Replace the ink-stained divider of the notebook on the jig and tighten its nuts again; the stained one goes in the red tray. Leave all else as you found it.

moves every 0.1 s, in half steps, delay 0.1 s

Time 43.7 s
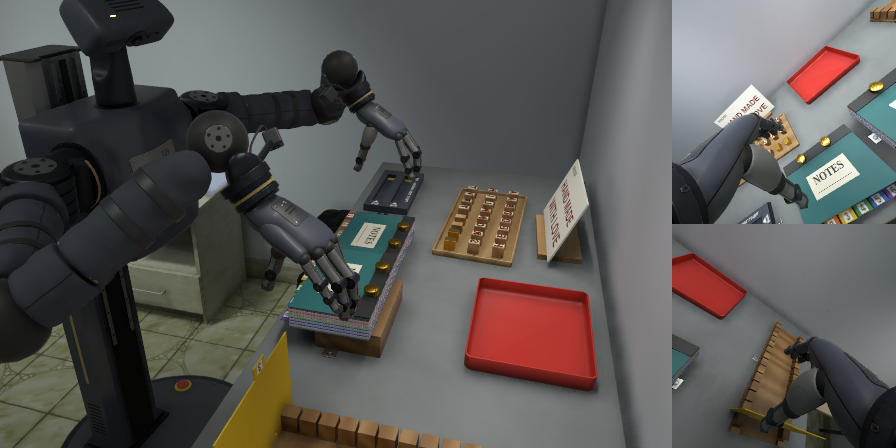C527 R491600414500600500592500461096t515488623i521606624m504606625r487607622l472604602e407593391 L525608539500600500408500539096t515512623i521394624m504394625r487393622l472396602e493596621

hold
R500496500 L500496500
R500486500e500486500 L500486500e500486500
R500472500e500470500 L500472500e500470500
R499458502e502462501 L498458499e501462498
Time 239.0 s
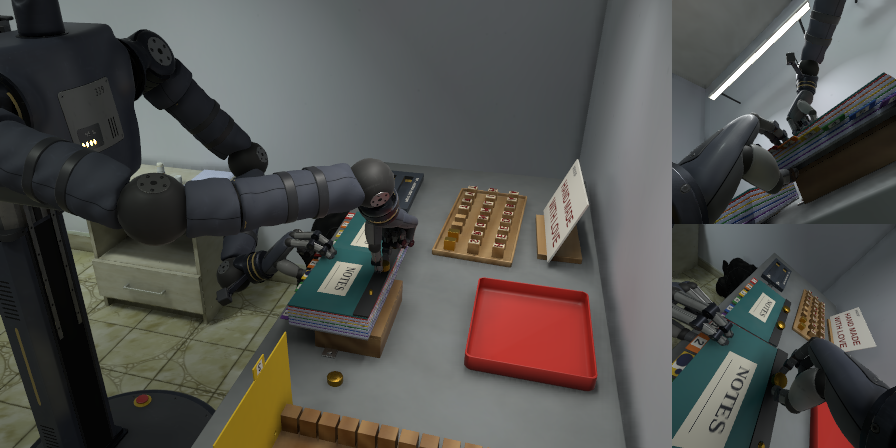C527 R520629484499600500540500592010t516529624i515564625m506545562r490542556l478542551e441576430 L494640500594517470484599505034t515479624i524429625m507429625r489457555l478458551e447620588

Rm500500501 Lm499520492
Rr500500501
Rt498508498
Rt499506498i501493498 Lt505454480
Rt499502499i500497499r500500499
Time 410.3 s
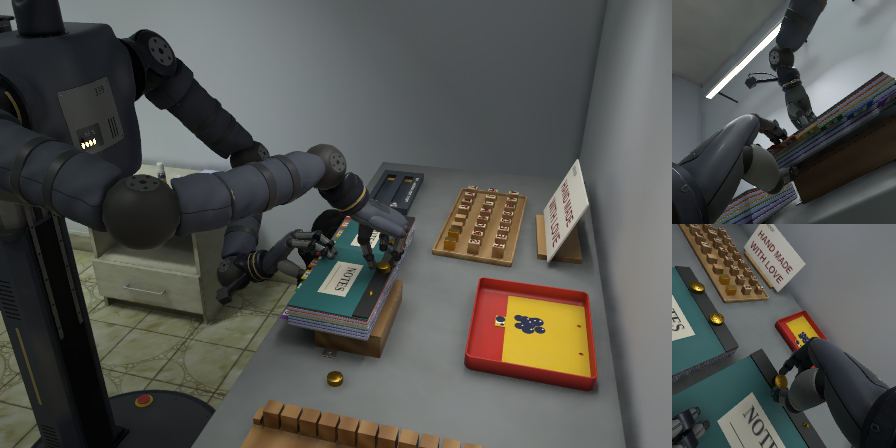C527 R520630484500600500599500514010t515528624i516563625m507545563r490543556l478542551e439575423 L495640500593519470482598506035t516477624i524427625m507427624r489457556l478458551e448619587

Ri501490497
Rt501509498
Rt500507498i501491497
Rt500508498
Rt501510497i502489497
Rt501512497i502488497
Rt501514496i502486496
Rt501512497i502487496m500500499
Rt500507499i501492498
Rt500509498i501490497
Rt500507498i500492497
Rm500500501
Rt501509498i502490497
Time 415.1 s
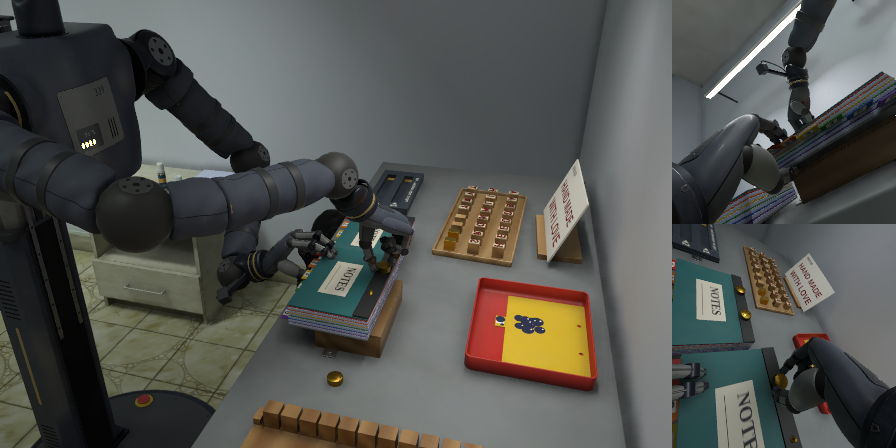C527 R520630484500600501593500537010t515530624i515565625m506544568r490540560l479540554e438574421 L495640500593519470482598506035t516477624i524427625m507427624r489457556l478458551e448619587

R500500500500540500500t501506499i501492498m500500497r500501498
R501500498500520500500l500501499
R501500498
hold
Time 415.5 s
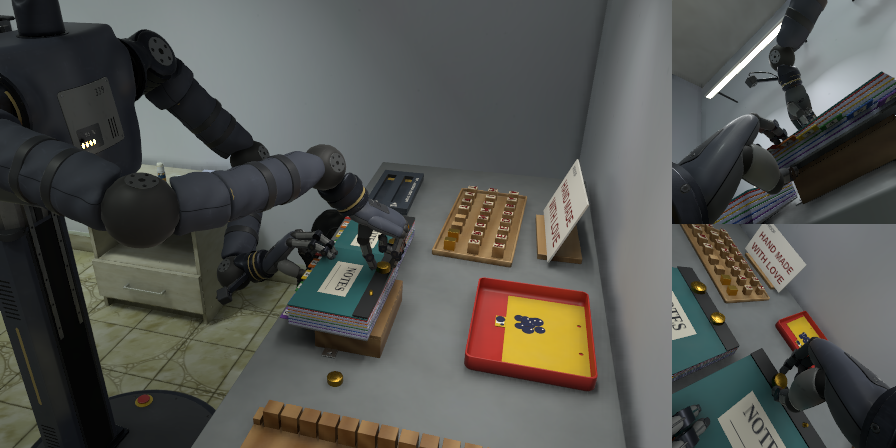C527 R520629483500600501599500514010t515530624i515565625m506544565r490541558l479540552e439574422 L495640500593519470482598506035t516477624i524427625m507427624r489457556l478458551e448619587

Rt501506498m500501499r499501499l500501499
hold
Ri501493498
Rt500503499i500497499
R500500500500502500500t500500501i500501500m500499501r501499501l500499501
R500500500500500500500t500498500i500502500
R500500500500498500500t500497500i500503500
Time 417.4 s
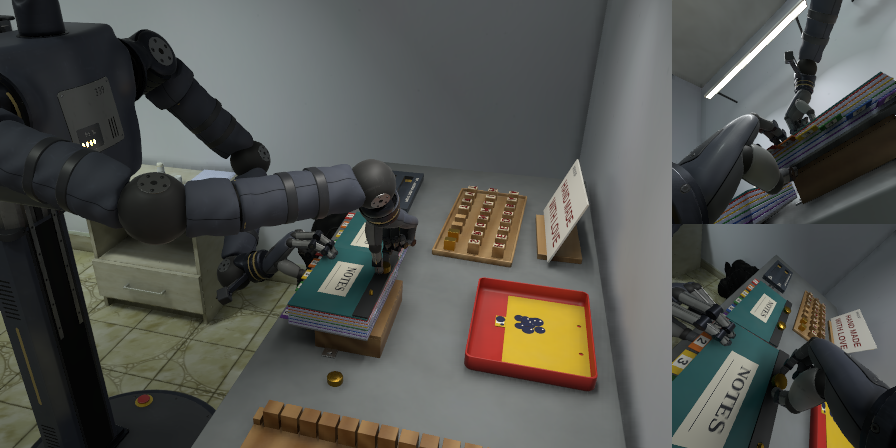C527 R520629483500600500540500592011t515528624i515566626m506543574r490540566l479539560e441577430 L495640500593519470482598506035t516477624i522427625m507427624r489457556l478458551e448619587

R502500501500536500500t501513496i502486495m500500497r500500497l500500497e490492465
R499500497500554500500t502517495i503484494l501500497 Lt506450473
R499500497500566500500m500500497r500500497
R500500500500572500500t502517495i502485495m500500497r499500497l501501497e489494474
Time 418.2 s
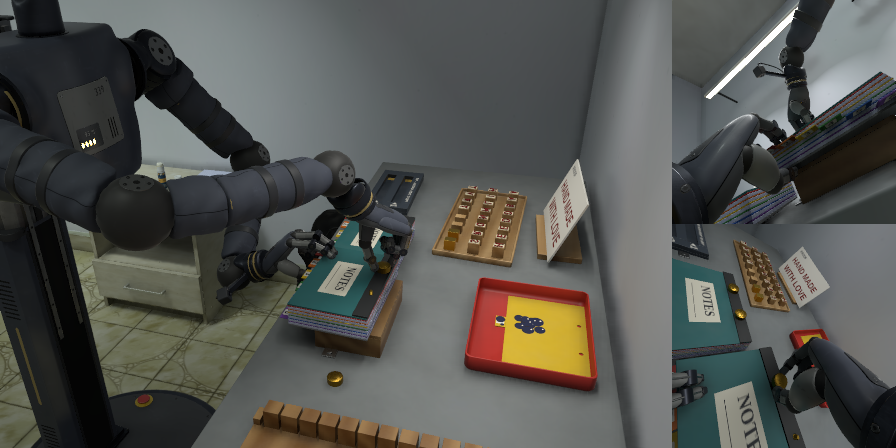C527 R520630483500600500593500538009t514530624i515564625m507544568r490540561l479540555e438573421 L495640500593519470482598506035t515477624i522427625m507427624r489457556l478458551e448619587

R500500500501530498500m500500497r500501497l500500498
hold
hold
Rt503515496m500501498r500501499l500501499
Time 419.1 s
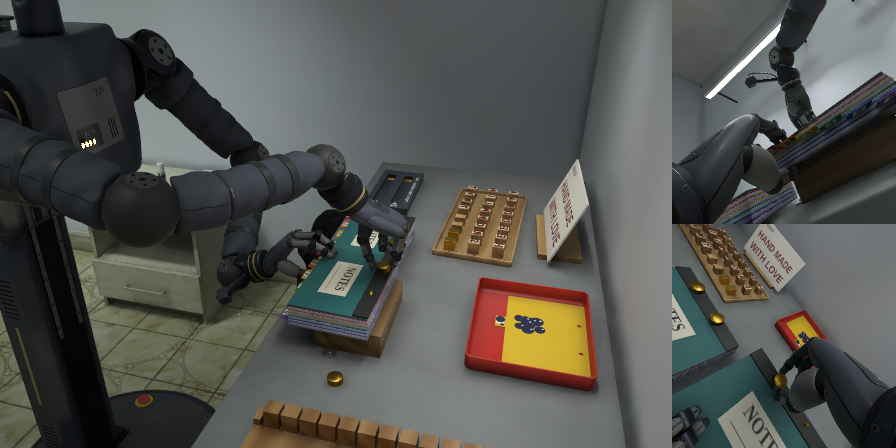C527 R520629484500600501599500514010t514529624i515566626m507544564r490541557l478540552e439574423 L495640500593519470482598506035t515477624i522427625m507427624r489457556l478458551e448619587

R501500498500486500500
R501502498500456500500
R501502498500432500500e495490484
R501500498500426500500
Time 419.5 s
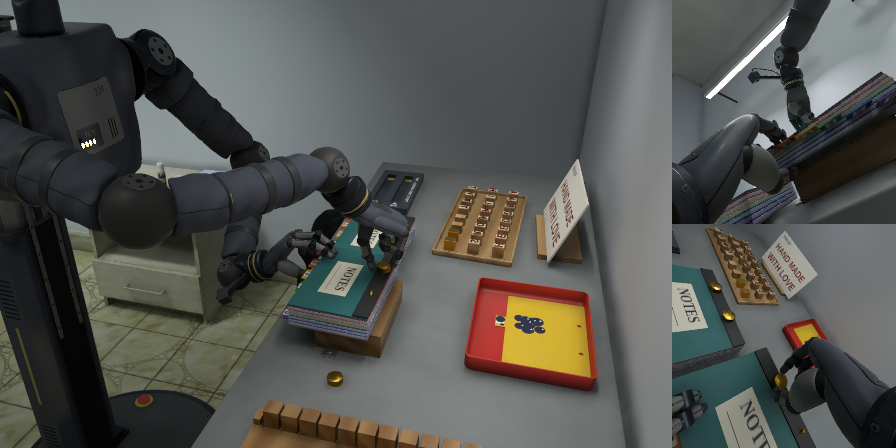C527 R520630484500600500594500535012t514528624i515567626m507544564r490541557l478540552e438574421 L495640500593519470482598506035t515477624i522427625m507427624r489457556l478458551e448619587

R501498498500426500500
R500500500500424500500
R500500500501424498500t500499500m500500502r500500502l501500501
R500500500501432498500t501504500i500494500m499500510r500499509l501499507
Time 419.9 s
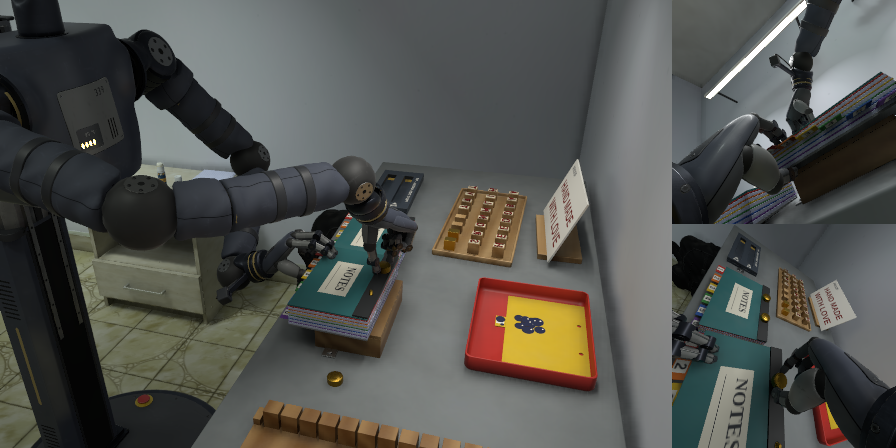C527 R520630483499600500562500579013t514528624i515567626m507544564r490541557l478540552e439575423 L495640500593519470482598506035t515477624i522427625m507427624r489457556l478458551e448619587

R499502502500458500500t501505499i501494498
Rt502512497i502488496m500500504r499500503l500500503
R501500498500500500500t502518495i503484495m500500497r500500497l500501498
R501498498500510500500i502485496m500500497r500500497l501500497
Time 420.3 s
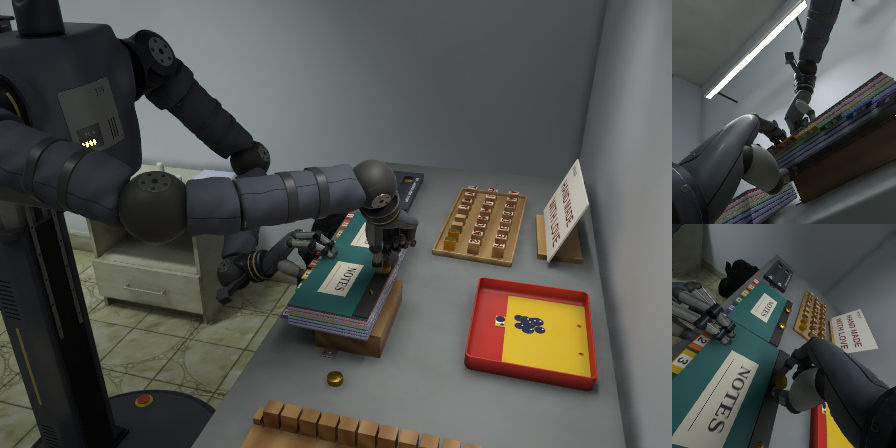C527 R520630484499600500540500592009t515529624i516564625m506543572r490540564l479539558e441576430 L495640500593519470482598506035t515477624i522427625m507427624r489457556l478458551e448619587

R500498500500528500500m500500497r500500497l501501498
R500500500500548500500t502516495m500500497r500500497l501501498e486488458
R501500498500564500500i502485495l500500498
R498500499500572500500m500500497r500500497l500500498e489490467 Lt506450473
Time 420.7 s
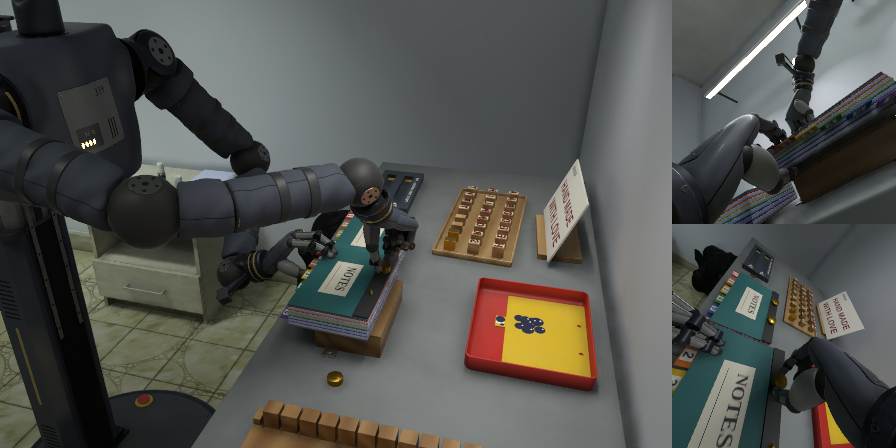C527 R520630483499600500567500574009t514530624i516564625m506543567r490540560l479540554e439574423 L495640500593519470482598506035t515477624i522427625m507427624r489457556l478458551e448619587

R500500500500574500500
R501500498501576498500m500500497r500501498l500501498
R503500497501568498500t503512497i501489497m500501498
R503500497500556500500t504507498i500493498m500501498
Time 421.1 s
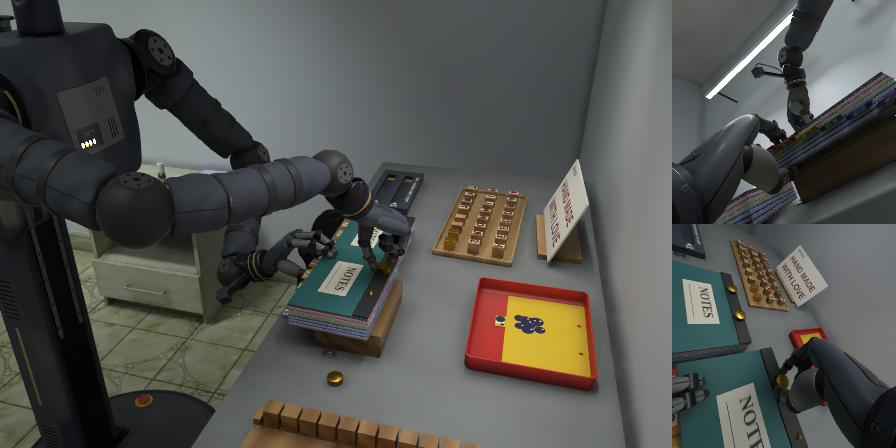C527 R520630484501600501595499531008t513530624i516564625m506543564r491541557l479541552e438573421 L495640500593519470482598506035t515477624i522427625m507427624r489457556l478458551e448619587

R504500495500538500500t505509498i500491497r499501499l500501499
R502500492t502511497i501490497m500501499
Rt501512496i501489496r499501499
Rt500514496i501487496r500502499
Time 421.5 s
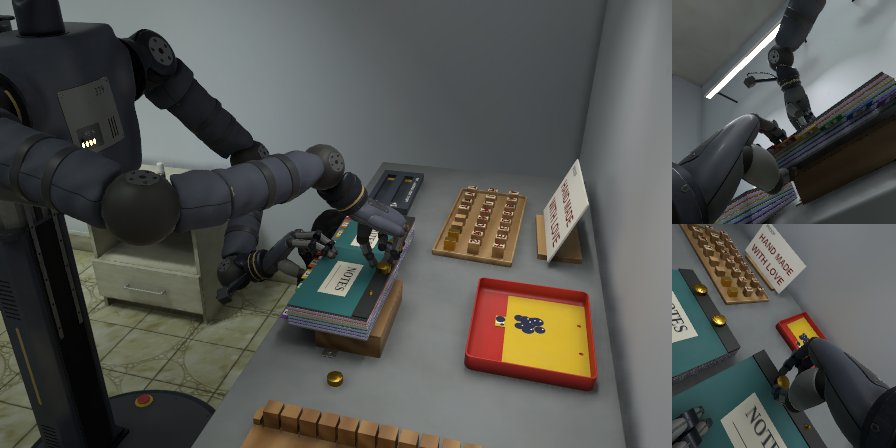C527 R520629484501600501599499515007t516532624i516562625m506545563r490541556l478542551e439573422 L495640500593519470482598506035t515477624i522427625m507427624r489457556l478458551e448619587

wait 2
Rt501513496
R502500492499502502500
Li499525492
hold
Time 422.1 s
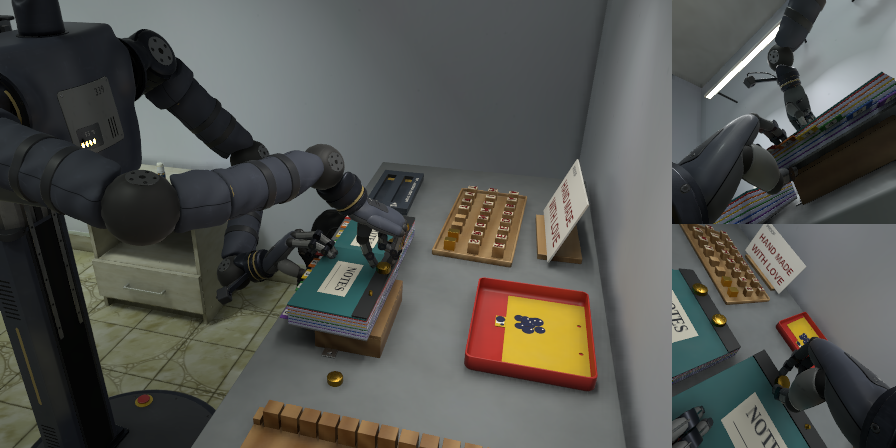C527 R520629485501600501599499515006t516532624i516562625m506545563r490543556l478542551e439573423 L495640500593519470482598506035t515477624i523427625m507427624r489457556l478458551e448619587

hold
Li497525492
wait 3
R501500498500500500500
hold
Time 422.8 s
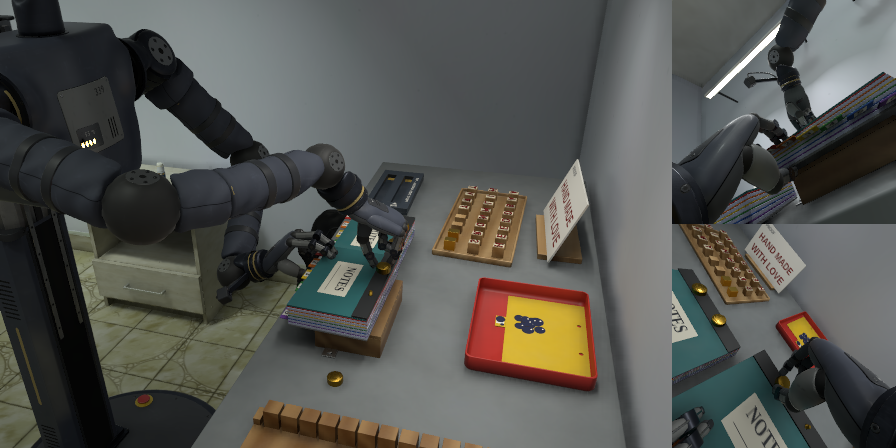C527 R520629485501600501599499515006t516532623i516561625m506545563r490543556l478542551e439573423 L495640500593519470482598506035t515477624i524427625m507427624r489457556l478458551e448619587

Rt500515495i502486495
hold
Rt498509497i502490497
R501502490t499503499i501497499
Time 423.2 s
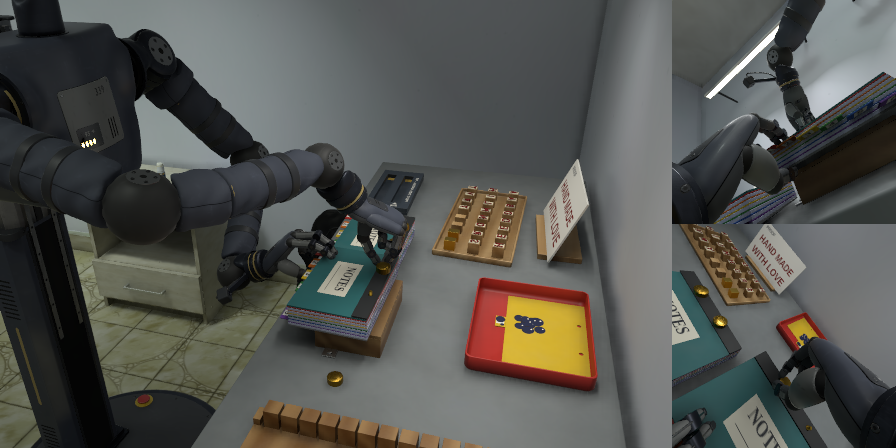C527 R520629485501600501599499515000t518538622i516558624m506545563r490543556l478542551e439573423 L495640500593519470482598506035t515477624i524427625m507427624r489457556l478458551e448619587

R502504486499500502500t500497501i500502501
R502504486499496502500t499494501i499505501
R502504488497492501500t498497501i499502501
R501500490499472502500t498497501i499502500
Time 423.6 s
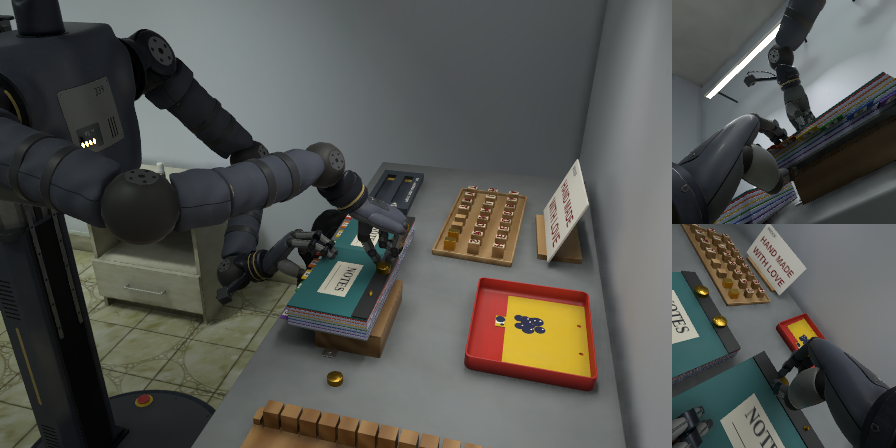C527 R520628484501600501598499518001t520536622i516560624m506545563r490543556l478542551e439573422 L495640500593519470482598506035t515477624i524427625m507427624r489457556l478458551e448619587

R500498494499446502500t498497501i499502500
R500494494499430502500t496487501i499511500m500500502r500499502l500499501e497488489
R501492496499426502500t495483502i499513501m500500504r500498506l500499503
R503488499502428501500t496489501i499508501m500500505l500499504 Lt507450473m498523491
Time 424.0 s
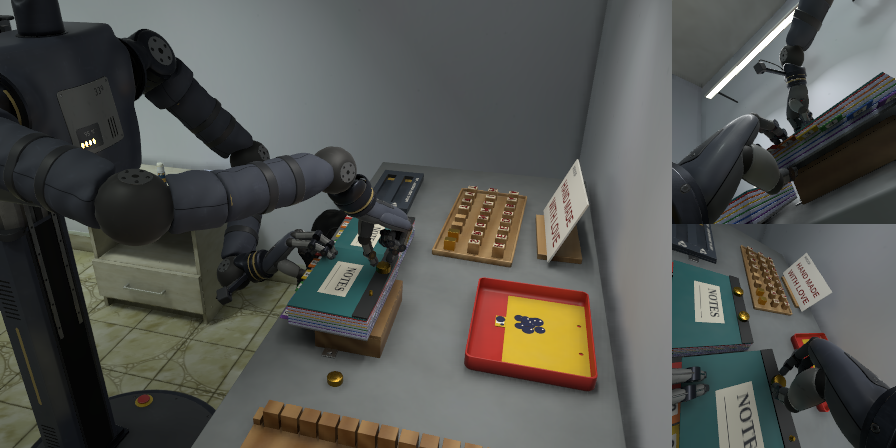C527 R520627483500600500580501559015t517526624i515569625m506545564r490542558l478541552e438571420 L495640500593519470482598506035t515477624i524427625m507427624r489457556l478458551e448619587

R501492503503436499500t499494501i500504501m500500506r500499503l501497504
R500492500503450499500t500499500m500500506r500500502l501498503
R500496500500474500500m500500504r500500502l501499503
R500498500500492500500
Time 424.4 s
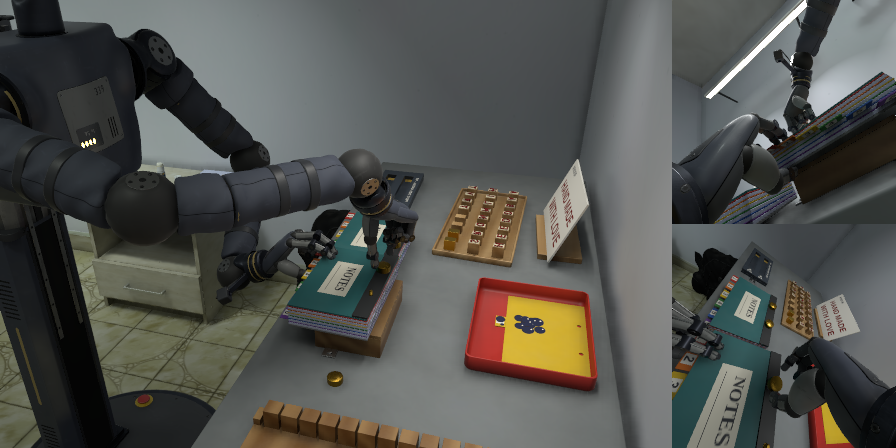C527 R520626484500600501555499583023t515521624i515573626m506545571r490541562l479539556e439574424 L495640500593519470482598506035t515477624i524427625m506427624r489457556l478458551e448619587

Rm500500502r500500502
Rr500500502l500500502
hold
Rm500499501r500500502
Rr500499501
Rm500499501
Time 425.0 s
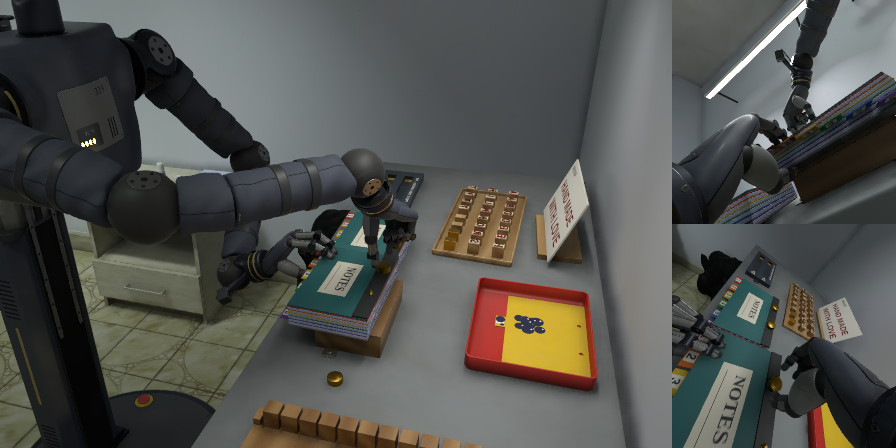C527 R520626484500600501554500584022t515521624i515573626m506543574r490540566l479539559e440574425 L495640500593519470482598506035t515477624i524427625m506427624r489457556l478458551e448619587

hold
hold
hold
hold
hold
hold
hold
hold
Li497526492
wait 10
R498502499489498482500
R496504501480494464500
R493502502473492454500e484482457
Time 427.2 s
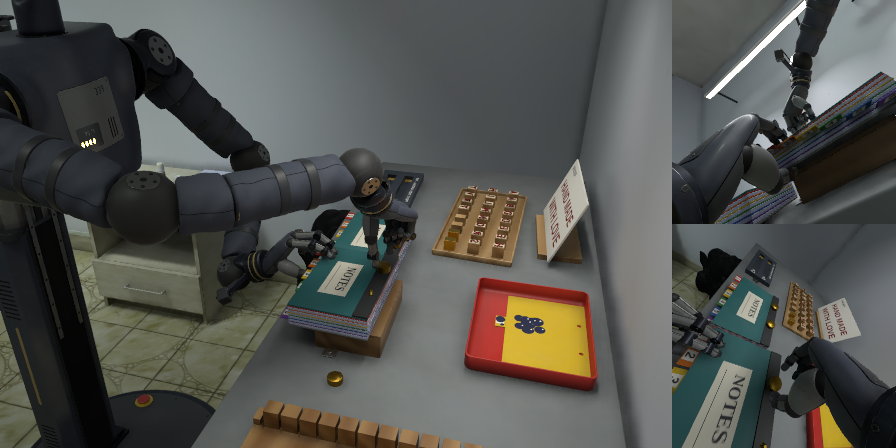C527 R520626484509599495553499585022t515521624i515573626m506543574r490540566l479539559e438573421 L495640500593519470482598506035t515477624i523427625m506427624r489457556l478458551e448619587

R491504501469492446500
R491508503467490444500
R491508503469486444500
R493506502477478453500
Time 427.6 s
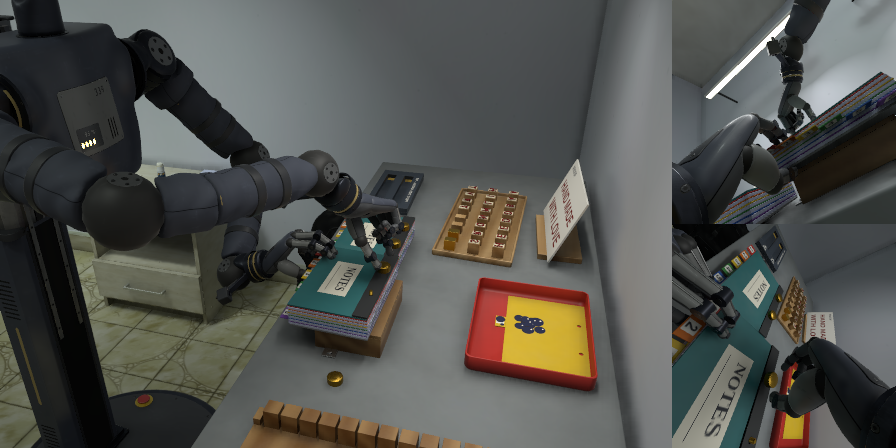C527 R520626484547585476547500588022t515521624i515573626m506543574r490540566l479539559e435572414 L495640500593519470482598506035t515477624i523427625m506427624r489457556l478458551e448619587

R495506496485468466500
R498506493493460483500
R497506495497456495500e506432487
R501504496500460500500
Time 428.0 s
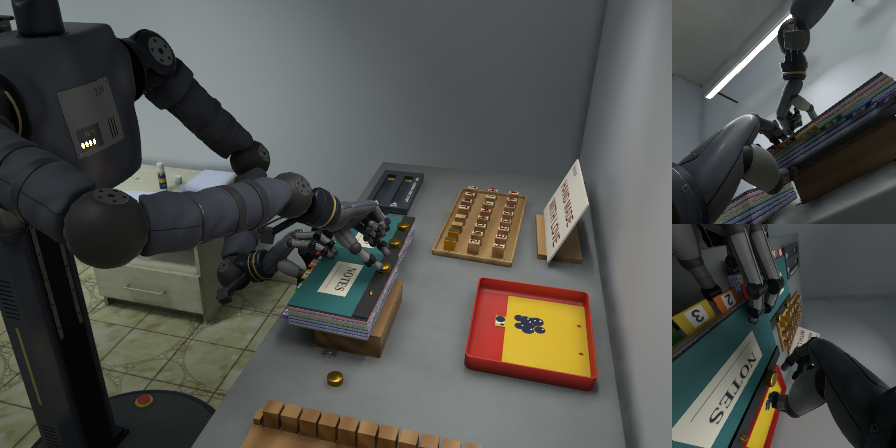C527 R519627483569571484523500597022t515521624i515573626m506543574r490540566l479539559e433568409 L495640500593519470482598506035t515477624i523427625m506427624r489457556l478458551e448619587

R501508498500472500500
R503512497500482500500
R502514494
R504506493
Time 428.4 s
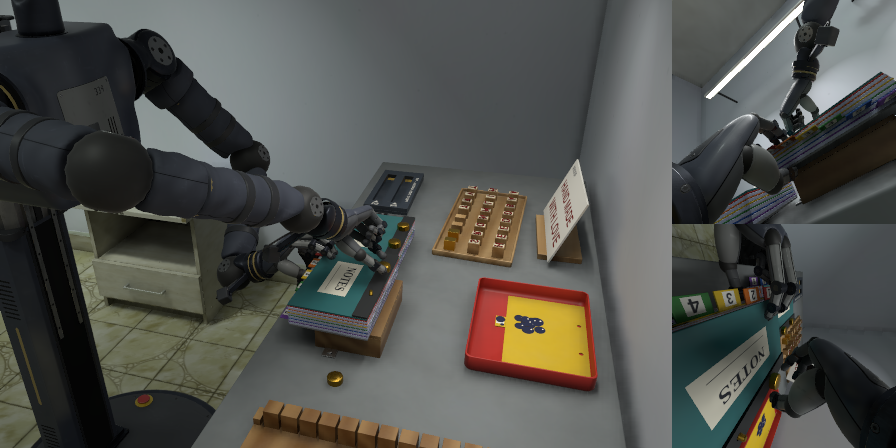C527 R520629483571570497503501600022t515521624i515573626m506543574r490540566l479539559e438550416 L495640500593519470482598506035t515477624i523427625m506427624r489457556l478458551e448619587

R498510499
Rt500503501i500496500 Lt506450474
R499502497500500500500t499511500i500488500
R499500497t499512500
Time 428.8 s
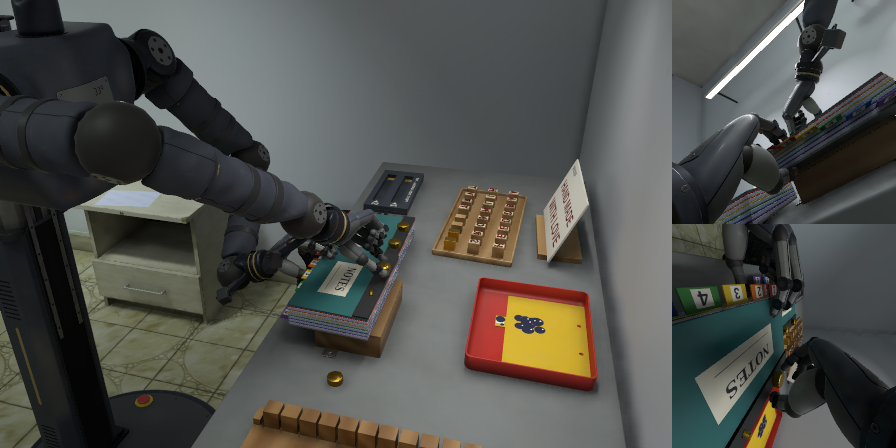C527 R520630483571571497504500600020t515522625i515571626m506543574r490540566l479539559e438550416 L495640500593519470482598506035t515477624i523427625m506427624r489457556l478458551e448619587

Rt501512497i502487497m500500499r500500499
Rt503527489i505471487m500500497r500500497l500501498
Rt506542477i509457474l501500497
Rt506545474i509454470m500500497r500500497l501501497
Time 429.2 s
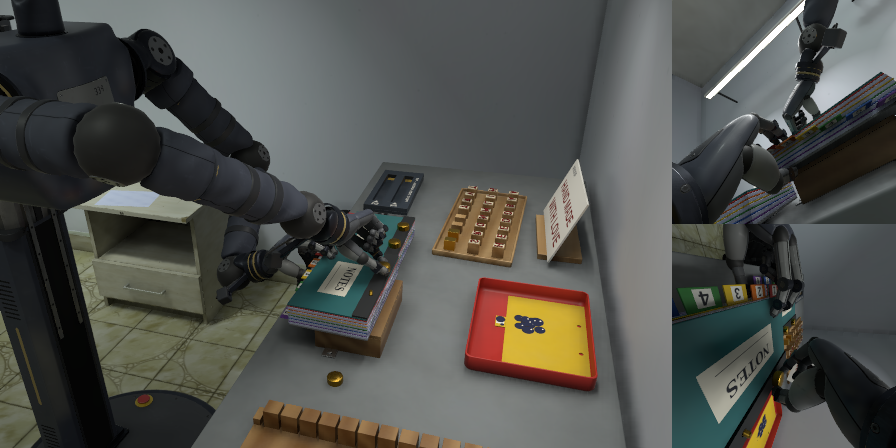C527 R520630483571571497503500600008t515531624i516565626m506543573r490540565l479539559e438550416 L495640500593519470482598506035t515477624i523427625m506427624r489457556l478458551e448619587

R499502497t506545472i508453468m500500497r500500497l501501498
Ri510452468m500500497r500500497l501500498
Rt506542474i511450467m500500497r500500497l500500498
Rt506540475m500500497r500500497l500500498 Lt507450473
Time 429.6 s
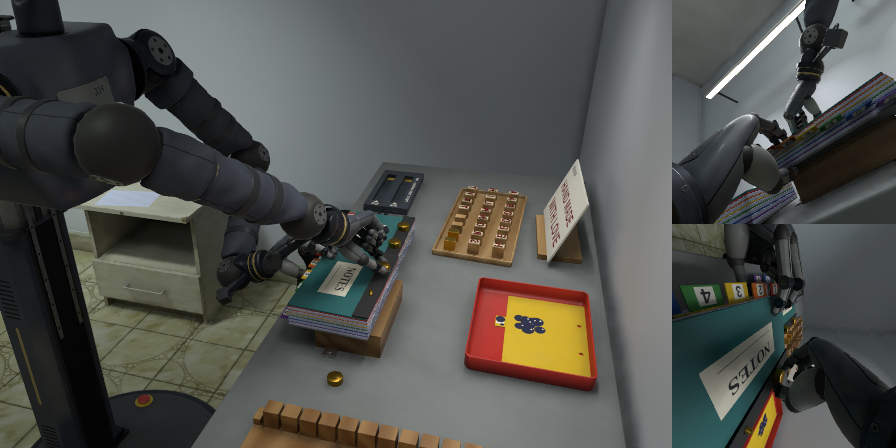C527 R520631482571571497504500600005t516536622i515568625m507543569r490540561l479540555e438550416 L495640500593519470482598506035t515477624i523427625m506427624r489457556l478458551e448619587

hold
Rm500500497r500501498l500501498
hold
hold
Rt506540476m500501498r499501499l500501498
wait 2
Rm500501499r500501499
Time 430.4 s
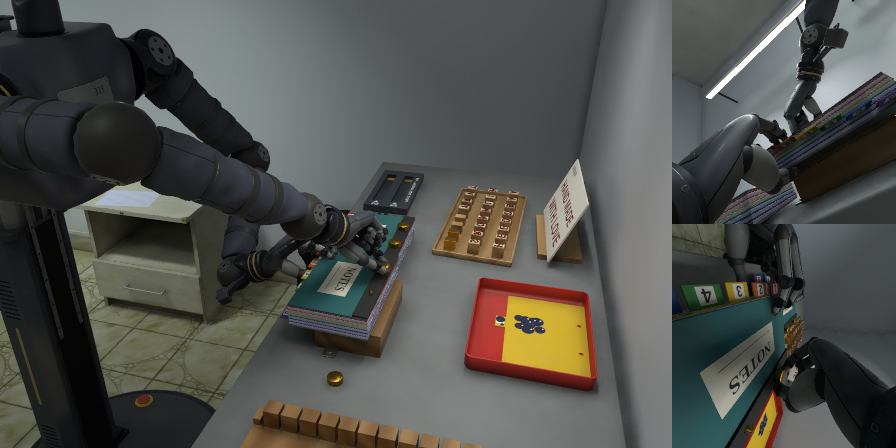C527 R520631482571571497504500600006t516535622i515568625m507545563r490542556l478542551e438550416 L495640500593519470482598506035t515477624i523427625m506428624r489457556l478458551e448619587

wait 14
Rt505539476i511448466r500501499
hold
hold
hold
hold
hold
hold
R496500507502502501500
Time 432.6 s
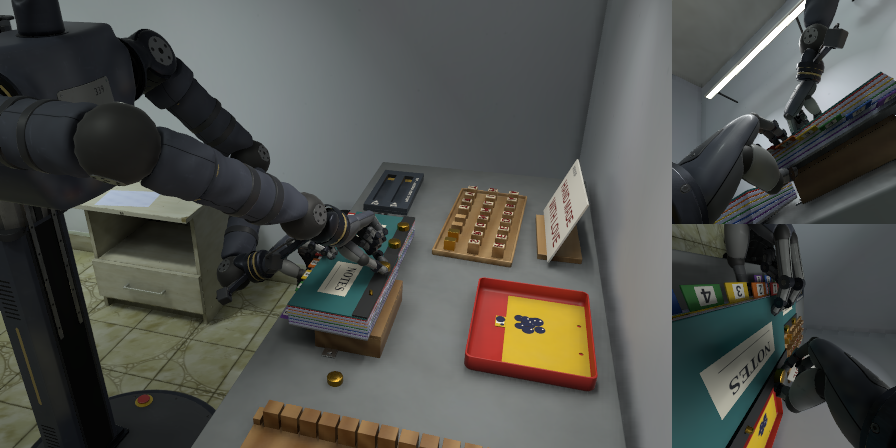C527 R520631482571571497504500600006t515535622i515568624m507545563r490543556l478542551e438550416 L495640500593519470482598506035t515477624i523427625m506428624r489457556l478458551e448619587

R496500505502506501500
R496498501500516500500
R498498499498524499500 Lt506450473
R498498499500528500500
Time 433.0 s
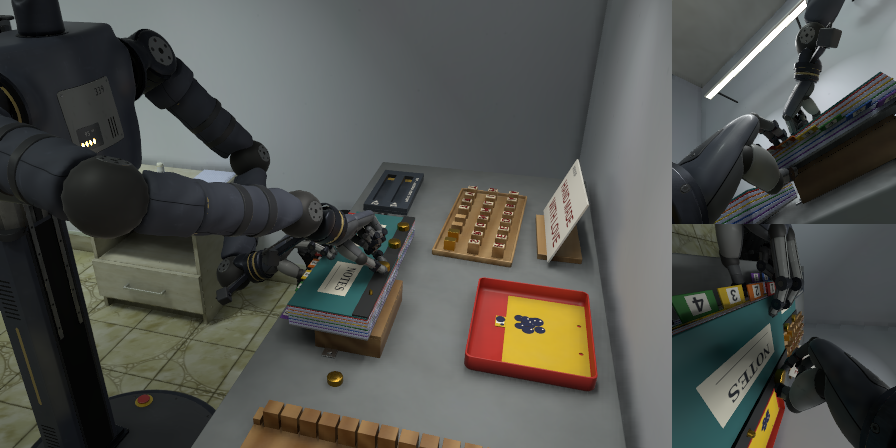C527 R519631482569571490514500599006t514536622i515568624m507545563r490543556l478542551e432569409 L495640500593519470482598506034t515477624i523428625m506428624r489457556l478458551e448619587

R500498500501530498500
R500498500501530498500
R500496500498530499500
R499496502498530499500
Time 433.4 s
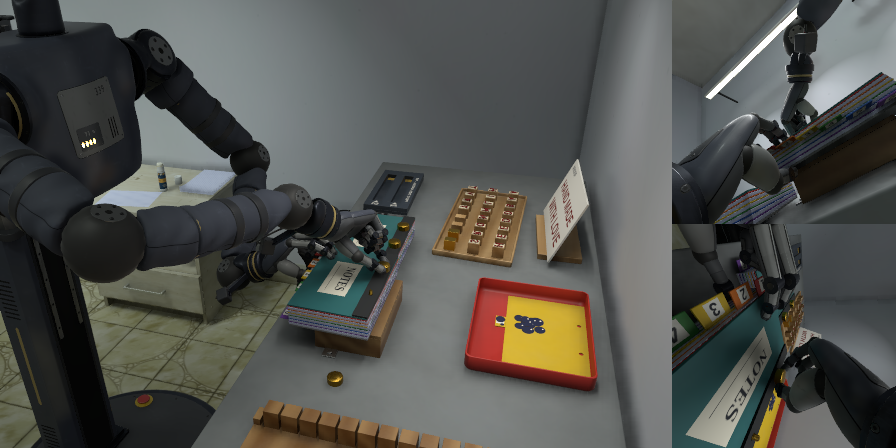C527 R519631482566571476534500594006t513536622i516568624m507545563r490543556l478542551e430581411 L495640500593519470482598506035t515477624i523427625m506428624r489457556l478458551e448619587

R499496502499530497500
R500496500501530498500t509539476i510449468
R500496500500530500500
R500496500498530499500
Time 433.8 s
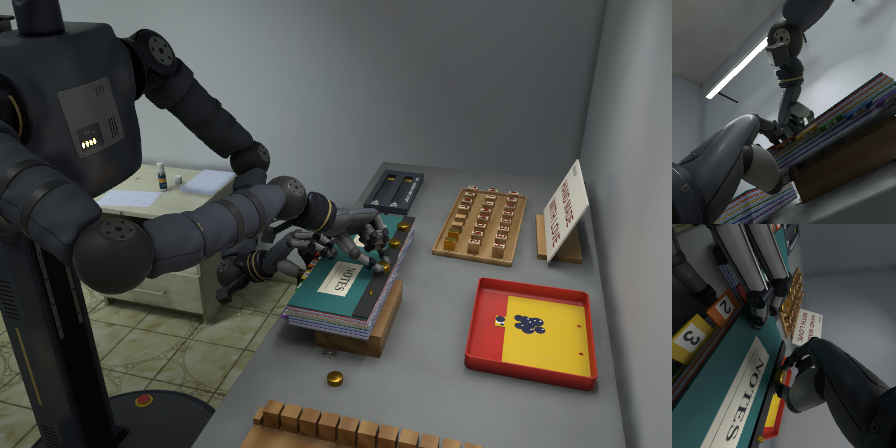C527 R519631483560571463553500585006t512536622i516568623m507545563r490543556l478542551e431587416 L495640500593519470482598506035t515477624i523427625m506428624r489457556l478458551e448619587

R500496500498530499500
R500496500498532499500
R500496500498530499500
R500496500498520499500
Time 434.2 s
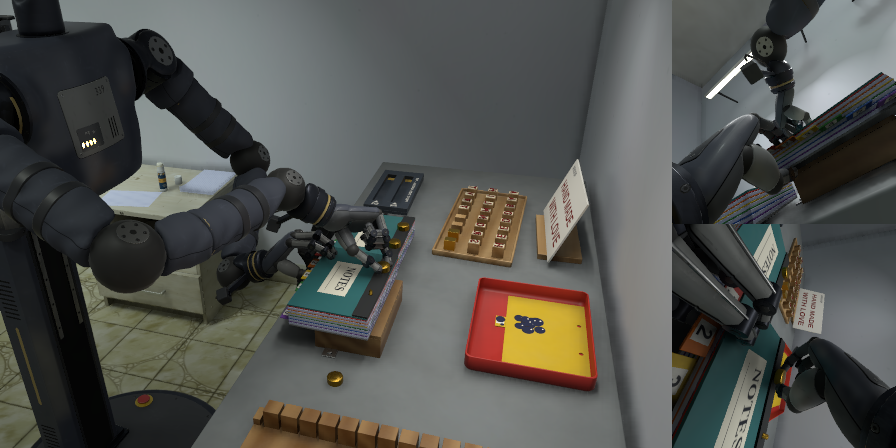C527 R519631483552571453567500574006t512535622i516568623m507545563r490543556l478542551e432590421 L495640500593519470482598506035t515477624i523427625m506428624r489457556l478458551e448619587

Rt511540476i510449470
hold
hold
Rt512541475i510450470
hold
hold
hold
Rt513541474
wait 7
Rt513541473i510451471
hold
hold
hold
Rt514542473
hold
hold
hold
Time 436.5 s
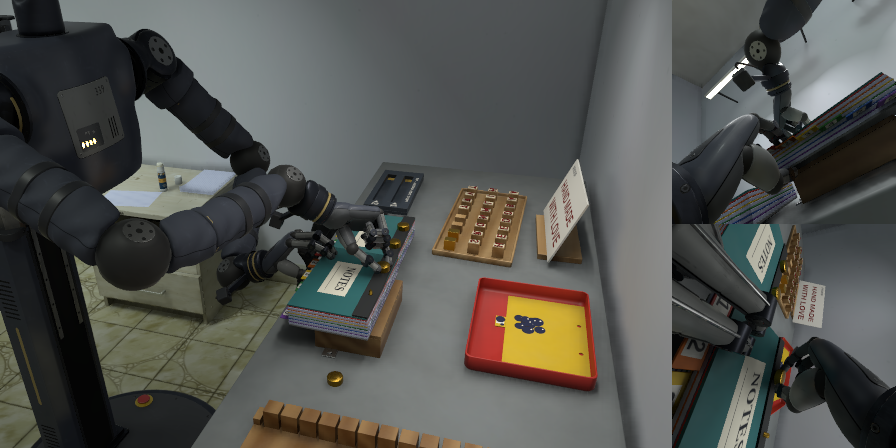C527 R519631483550571450571500571007t514535622i516567623m507545563r490543556l478542551e433591424 L495640500593519470482598506035t515477624i523427625m506428624r489457556l478458551e448619587

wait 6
Rt514542472i511451472
hold
Li497526491
hold
hold
Rt509538475i513450471 Li499525492m500522492
Li499525492
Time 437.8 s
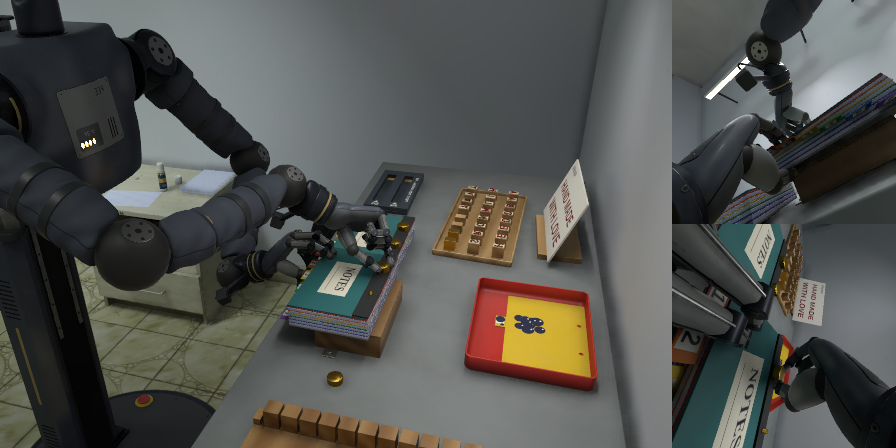C527 R519630482549570449572500570004t519538621i515569624m507545563r490543556l478542551e433590424 L494640499593519470482598506035t515477624i522428625m505428624r489457556l478458551e448619587

hold
hold
Rt507537476i513449470
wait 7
Rt507537477i513448469
R498500508t504528486i508460482
R499500510t502509497i502487497
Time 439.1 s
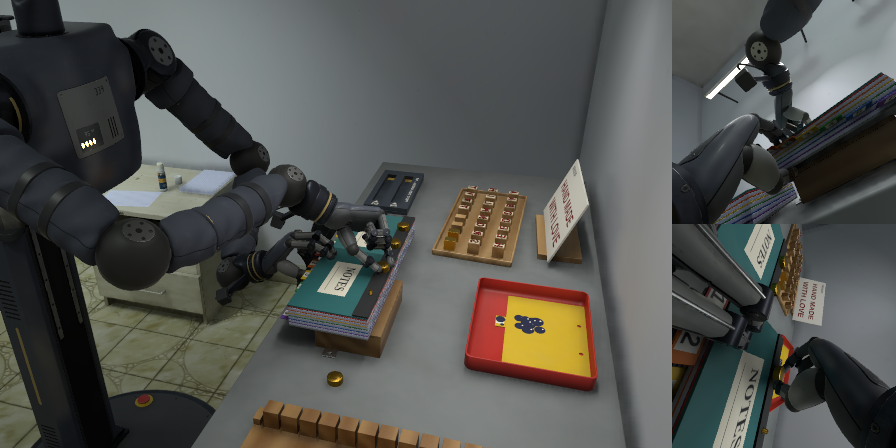C527 R519630482549570449572500570004t518537621i515568624m507545563r490543556l478542551e433590424 L495640500594519470482598506035t515477624i523428625m506428624r489457556l478458551e448619587

R499500510t501500500i500501500
R500500506t501500499i500504500
R502500507t501503499i500501500
Rt501502499i500501500
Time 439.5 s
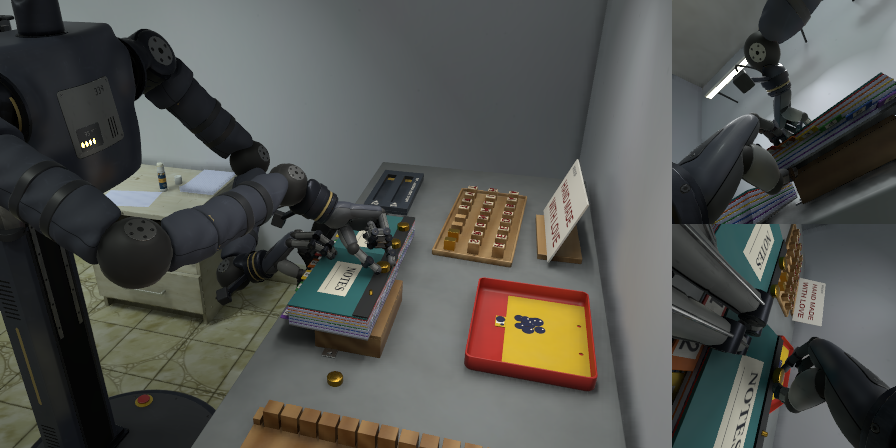C527 R520630483549571449572500569009t517533622i515570624m507545563r490543556l478542551e433590425 L495640500594519470482598506035t515477624i523428625m506428624r489457556l478458551e448619587

R503500505500498500500t502500499i500503500
R501500504i500501500
Rt503501498i500498500 Lt507450473
Rt502503498i500496500
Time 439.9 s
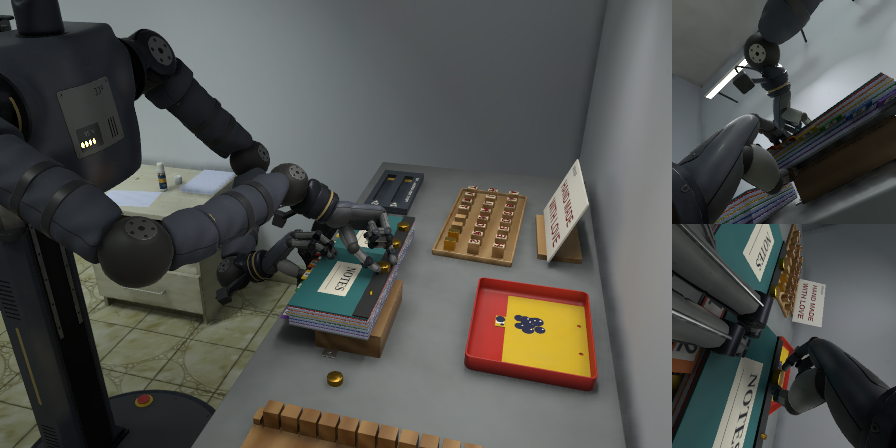C527 R520630483549570449571501570013t517530622i515571624m507545563r490543556l478542551e434590425 L495640500593519470482598506035t515477624i523428625m506428624r489457556l478458551e448619587

hold
Rt502504498
Rt502505498
Rt502506498
Rt501506497
Rt501507498
Rt500507498
Rt500507498
Rt500507497i500499499
Rt500508497
